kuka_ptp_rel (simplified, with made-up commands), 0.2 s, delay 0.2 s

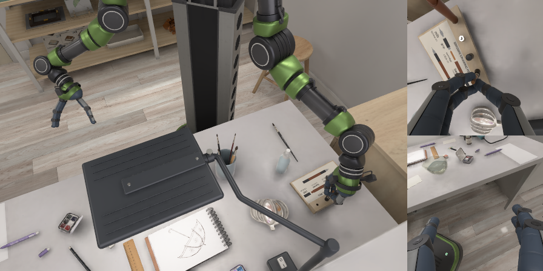R joints 58 1 65 43 -110 -14, 380 -370 94, 66 35 -67, 45 -89 -3, 126, tips 0 -75 146, 12 74 147, -12 74 147. L joints 61 7 71 25 -55 130, 317 591 82, -12 -5 -99, 93 35 -13, 0, tips 0 5 144, 12 -8 147, -12 -1 145. Torso joints 797. Base. Camera 829 384 922, -55 -25 -80, -38 93 -3

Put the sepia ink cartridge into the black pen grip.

R: PTP_REL {A1 0.00, A2 -0.03, A3 0.07, A4 0.01, A5 -0.02, A6 0.03}
L: PTP_REL {A1 0.02, A2 0.05, A3 -0.28, A4 0.09, A5 0.20, A6 -0.15}
